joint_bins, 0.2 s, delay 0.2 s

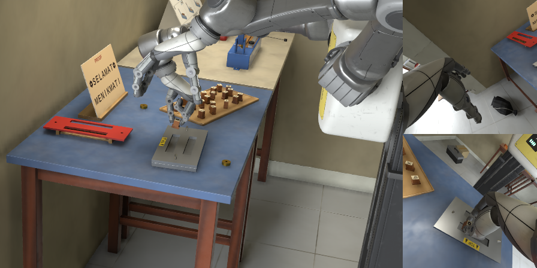R joints 72 38 -68 103 108 -99 -104, 528 -85 72, 14 1 -99, -99 -7 -14, 3, tips 16 36 134, 17 64 135, 7 48 68, -11 46 60. L joints 34 134 -27 144 93 -40 54, 446 400 333, 0 0 -100, -100 0 0, 104, tips 9 10 133, 25 -112 135, 6 -113 135, -11 -113 131. Torso joints 682. Base. Camera 152 1683 815, 15 -90 -40, -97 -21 9

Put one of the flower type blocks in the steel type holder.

125 128 127 126 126 130 126 0 128 128 128 128 128 128 128 128 128 128 128 128 128 128 128 128 128 128 128 255 128 128 128 128 128 128 128 128 128 128 128 128 128 128 128 128
